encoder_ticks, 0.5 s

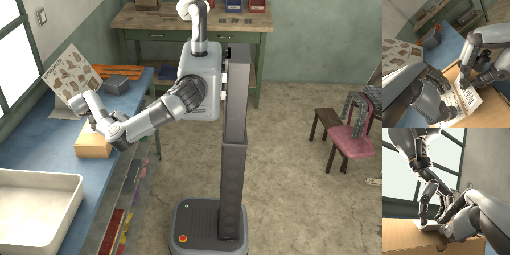R joints 13 26 -59 113 114 83 -69, 521 -43 933, 85 2 -53, 46 -52 72, 0, tips 16 38 124, 24 52 125, 6 44 67, -13 41 60. L joints 55 31 -58 85 81 -60 -33, 576 -42 930, 1 1 -100, -7 100 1, 35, tips 17 -21 123, 26 -72 124, 6 -72 124, -15 -73 121. Torso joints 726. Base. Camera -42 1313 1981, 8 -79 -61, -100 -8 -2
2193,2338,1377,3329,3347,2994,1263,0,16,38,124,24,52,125,6,44,67,-13,41,60,2679,2397,1390,3015,2972,1370,1668,35,17,-21,123,26,-72,124,6,-72,124,-15,-73,121,726,0,0,2048

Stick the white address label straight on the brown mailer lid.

2190,2340,1365,3325,3313,3000,1284,5,17,31,123,24,60,125,6,44,73,-13,40,65,2673,2391,1383,3002,2971,1375,1658,35,17,-22,124,26,-73,125,6,-76,126,-15,-73,121,726,0,0,2048
